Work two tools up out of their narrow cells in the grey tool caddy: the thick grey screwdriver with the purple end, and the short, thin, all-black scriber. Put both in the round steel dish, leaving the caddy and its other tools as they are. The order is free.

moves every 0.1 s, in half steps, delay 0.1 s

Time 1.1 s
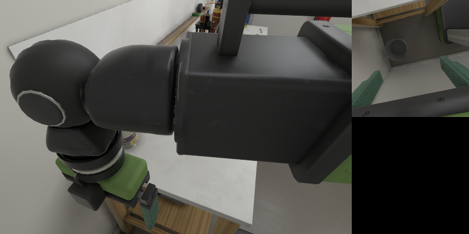C542 R476587283500600500594500465110e501519281

hold
R498500517501494502500
R496500541501486504500
R492500576502474509500
R491498607503464510500
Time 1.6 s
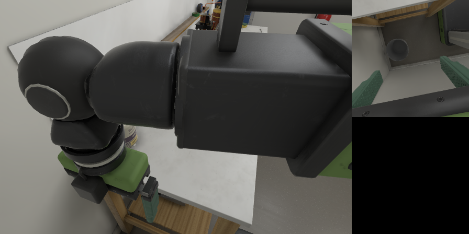C542 R475587286499600500595501469110e501519282

R488498627507458512500
R490498636510454513500
R490496638511454514500
R492496642512454513500
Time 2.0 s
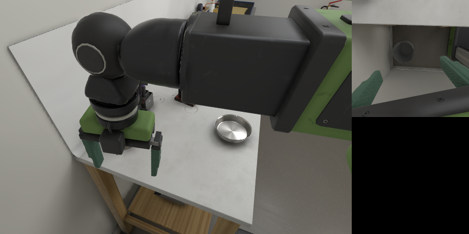C542 R473586307491600502599509494110e503519298

R490494643516456511500
R492494644517456509500
R493494643519456508500
R496492644520456507500
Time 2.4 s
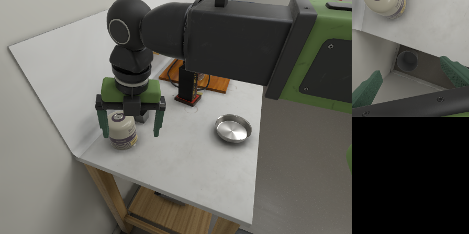C542 R472585331483598507597515521110e506519315

R496492644520456507500
R499492644522456506500
R499492644522458503500
R500490643524458502500
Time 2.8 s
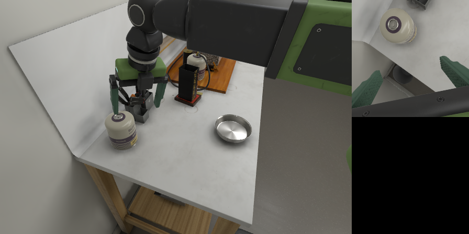C542 R471584356477597512587515547110e508519333

R500490643526458501500
R502488642527458499500
R502490629524462499500
R504490608522470499500
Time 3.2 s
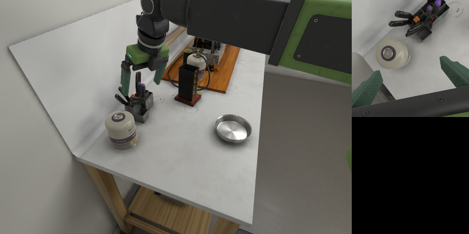C542 R471583380473594520572507569110e510519350

R503492573514480499500
R502496539
R501498514504496499500
hold
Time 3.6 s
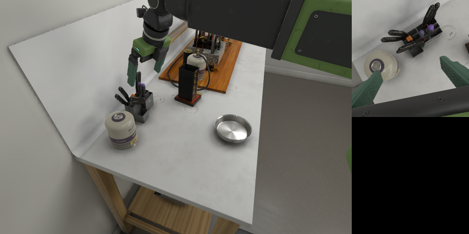C542 R472582392471593523564501577110e511519360

hold
hold
R494496522498496507460
R488492547495490514460
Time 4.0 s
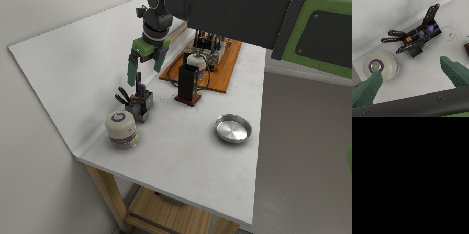C542 R472582392471593524564500577110e511519360

R481486575493482520460
R477480593492478526460
R476474601492476529460
R480468603491474532460
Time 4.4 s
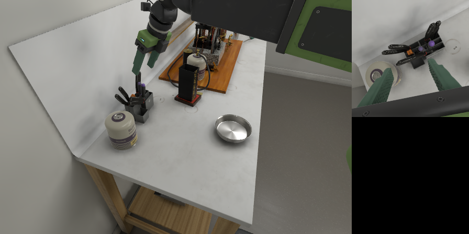C542 R468579404458589516555510583060e514519373

R483464601491474532461
R487460598491474532500
R488456597491474532500
R493454593491476532500
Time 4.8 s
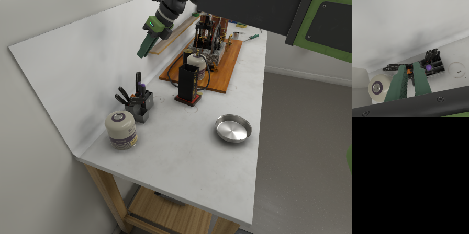C542 R465574421441581504538523589014e520519396

R496456581493478528500
R500464563494482522500
R502476539
R502486519499496508500
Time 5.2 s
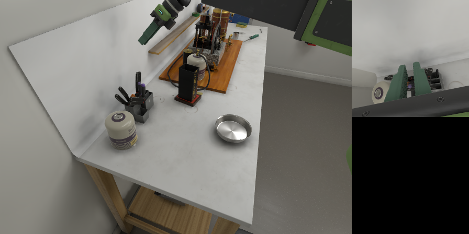C542 R465567434430571492523532592014e525519417

hold
R500498500
R500500500500500500500
hold
R500502500
R500510500e500510500
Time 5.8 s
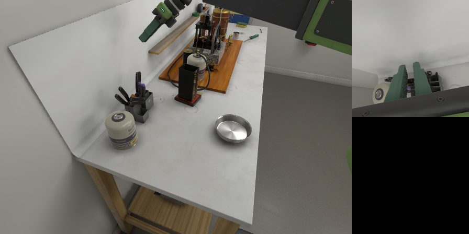C542 R465566436429570492521533592014e527519420

R500522500e500522500
R500536500e500536500
R500548500e499546498
R500558500e497552500
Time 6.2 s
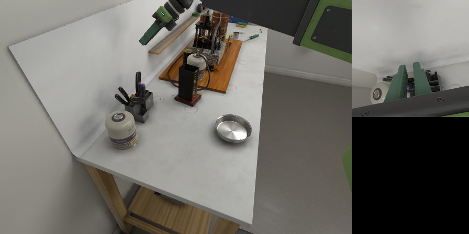C542 R465570436429570492521533592014e527522420

R500568500e493556500
R500572500e492558499
R500568500e494556499
R500566500e496556501
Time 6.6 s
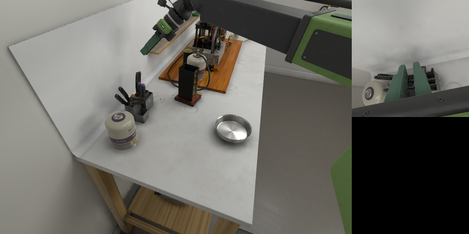C542 R465581435430571492522532592014e526532420

R500564500e498556501
R500562500e498556501
R500562500e500556500
R501564502e498556501
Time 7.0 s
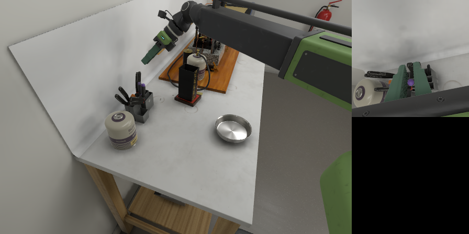C542 R465591435430571492522532592014e526542420

R501564502e498556501
R500562500e498556501
R500562500e500556500
R500562500e500556500
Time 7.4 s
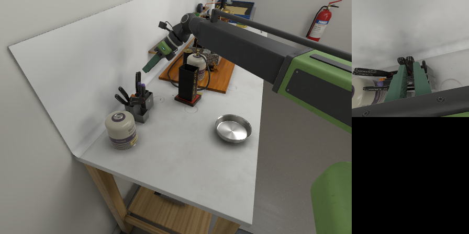C542 R465601435430571492522532592014e526552420

R500564500e498556501
R500562500e498556501
R500564500e498556501
R500560500e500556500
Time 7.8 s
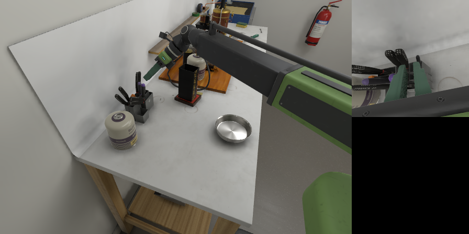C542 R465611435430571492522532592014e526562420

R501552502e506556501
R500540500e506546501
R500526500e503530500
hold
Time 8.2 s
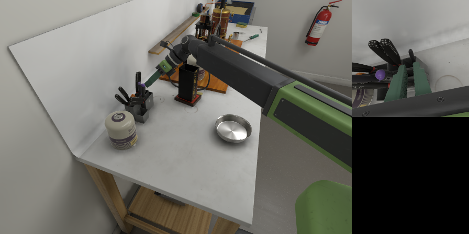C542 R465619436429570492521533592014e526572420

R500502500
hold
hold
R486504508499496496500
R471508515498494494500
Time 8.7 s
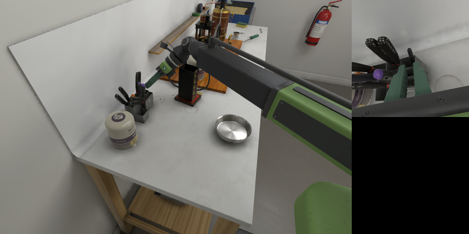C542 R465620435429570492521533592014e526573420

R461508517498494494500
R462506513
R473502508500498500500
R481500505
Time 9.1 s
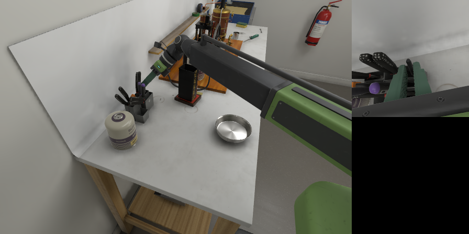C542 R459621438431572489519533592014e520573425

hold
hold
hold
R500500500500500500486
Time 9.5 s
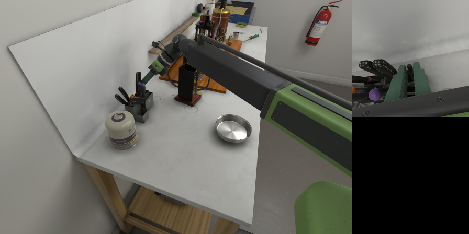C542 R457621438431572489519533593014e517573425

hold
hold
hold
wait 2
R501494502501502504500
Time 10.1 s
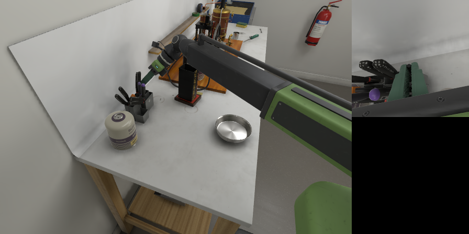C542 R457621438431572489519533593008e517573425

R502488503502504509500
R504478505504508515500
R505472506503510518500
R508464507504512522500
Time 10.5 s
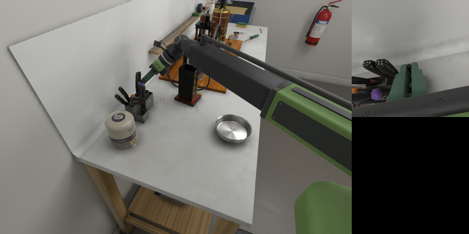C542 R457619439428568492520532592008e519573424

R512460509505512524500
R514456509507512525500
R517454509507514525500
R522454509507514525500
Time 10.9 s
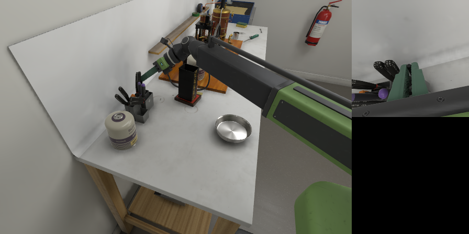C542 R459612440419559499522532592008e526573421

R526454508507514525500
R530452507507514525500
R533452507507514522500
R540454513506512521500
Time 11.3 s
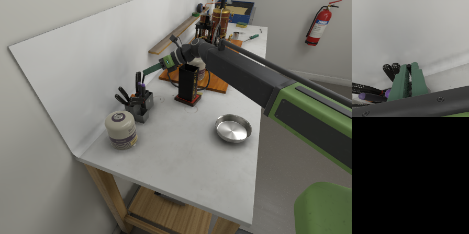C542 R464605442412546508525532591008e535573416

R543462517505510516500
R535476516
R520488510502504506500
hold
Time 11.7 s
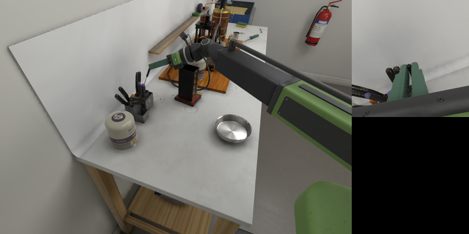C542 R470599444409539514527532591008e543573413

hold
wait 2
R499492498e500492500
R499476498e500478500
R500456500e500460500
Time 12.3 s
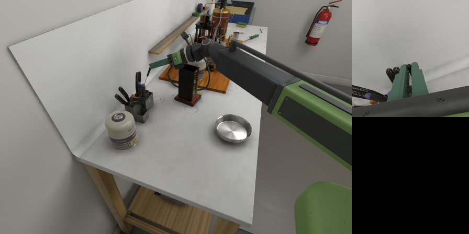C542 R470598444409538515528532591008e544573413

R500440500e501448502
R500428500e503444500
R500430500e503442500
R500434500e501444502
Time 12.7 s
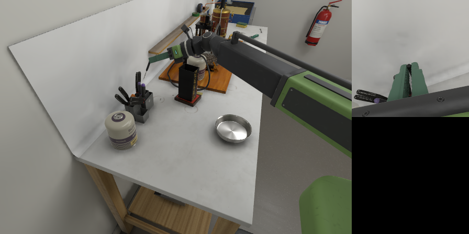C542 R470590444408537515527532591008e544565412

R500436500e501444502
R500442500e500444503
R500454500e497446502
R500472500
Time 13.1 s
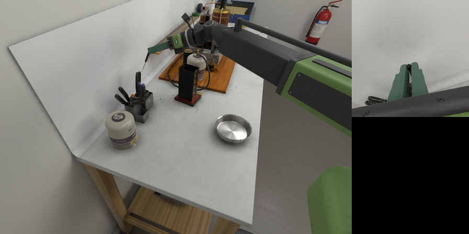C542 R470580444408537515527532591008e544555412

hold
hold
hold
R507518490501496492500
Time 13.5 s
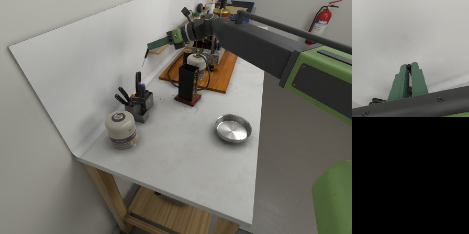C542 R470576444409538515528532591008e544551412

R513538475501492482500
R523562460501490469500
R531576451503488460500
R540584447502486456500
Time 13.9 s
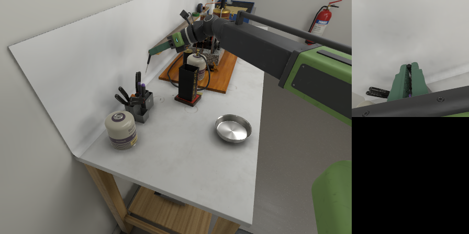C542 R473583440413547511527528592008e544551411

R547584447503486455500
R553582447502486453500
R556576448502484453500
R561572448502484453500
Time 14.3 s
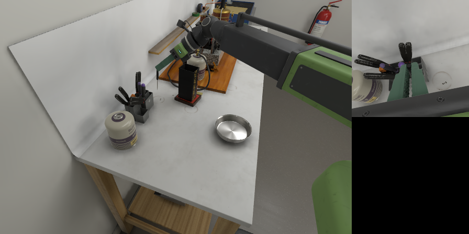C542 R481596430427568506526520595008e543551406

R565566450502484456500
R569562452502486456500
R572558453502486456500
R575552453502486453500
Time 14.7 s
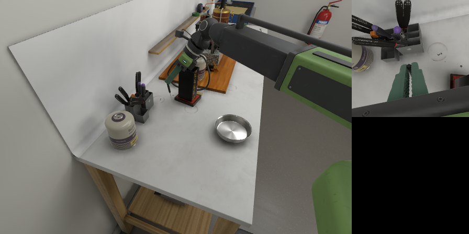C542 R492607422446584501521512597008e542551401

R578544454502484453500
R582538455502484453500
R585532456502484456500
R586526457502486456500
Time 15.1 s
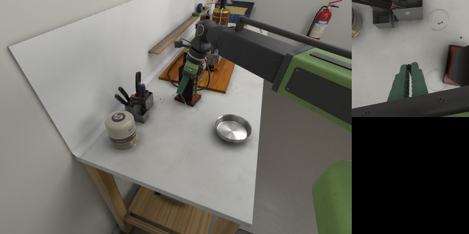C542 R505614414470595499515506599008e540550395

R584518459502486456500
R584512459503486455500
R584504459503484455500
R584498459503484455500
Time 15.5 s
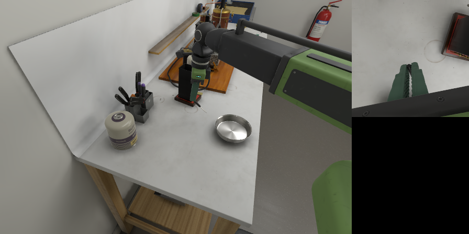C542 R519618407495600499508501600008e538551388

R581492458502486456500
R581486458501486454500
R579478458501486454500
R575472456502484453500
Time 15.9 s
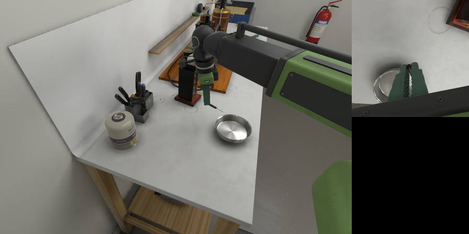C542 R533616400520598502499499600008e536551380

R572464453503484455500
R567458449503486455500
R560454444502486456500
R547456447501488462500
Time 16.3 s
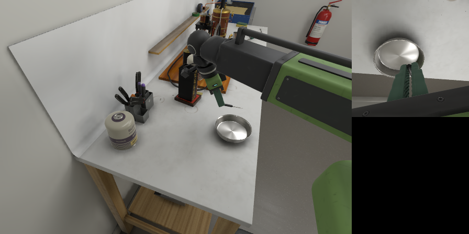C542 R546611392544589506490498599008e533551371

R535462451501490469500
R520474467500494480500
hold
hold
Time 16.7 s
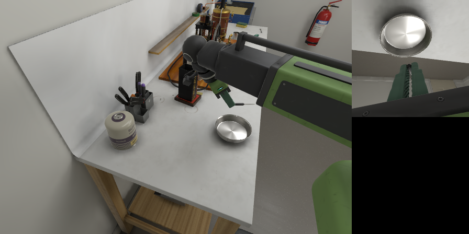C542 R551605384558581510484499599008e531551361

R500498500
hold
hold
R500504500
R500514500e500514497
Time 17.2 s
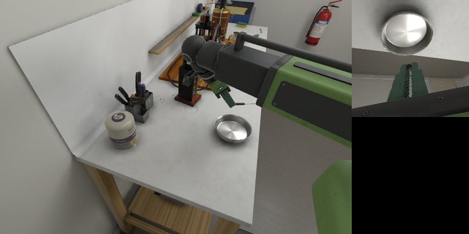C542 R551604384559580510484500599008e530551360

R500528500e499528498
R500544500e502542499
R500560500e504552499
R500570500e509556498
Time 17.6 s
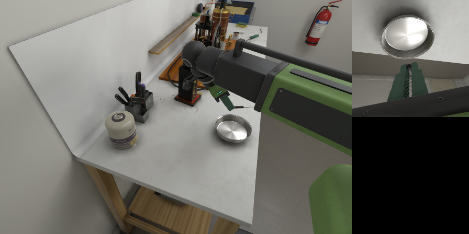C542 R551609384559580510484500599008e530554360

R500566500e507558500
R501564502e504556499
R501564502e502556499
R500564500e502556499
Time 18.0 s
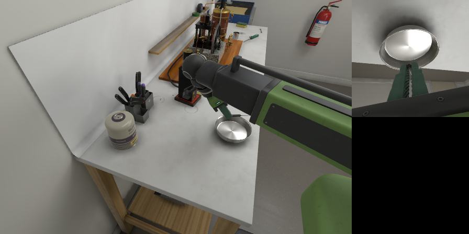C542 R551620384557581509484500599008e531564361

R500564500e502556499
R500564500e502556499
R500562500e499556498
R500554500e494556499
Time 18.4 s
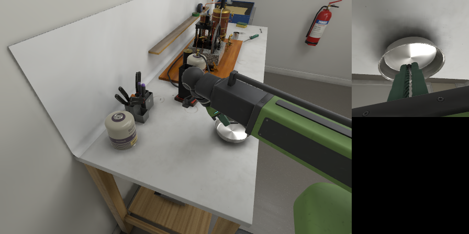C542 R551630384557581509484500599008e531574360

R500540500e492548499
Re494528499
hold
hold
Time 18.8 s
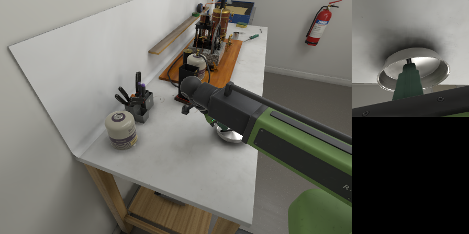C542 R551636384559580510484500599000e530582360

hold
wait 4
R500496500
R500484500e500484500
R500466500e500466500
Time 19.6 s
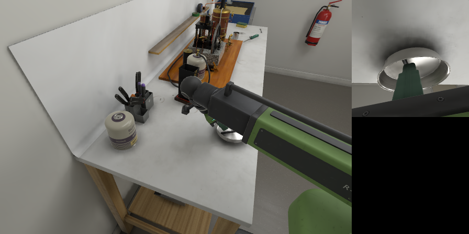C542 R551636384559580510484500599000e530582360

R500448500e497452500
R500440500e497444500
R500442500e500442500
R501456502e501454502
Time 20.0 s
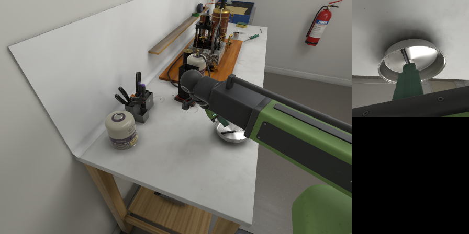C542 R551629384559580510484500599000e530576360

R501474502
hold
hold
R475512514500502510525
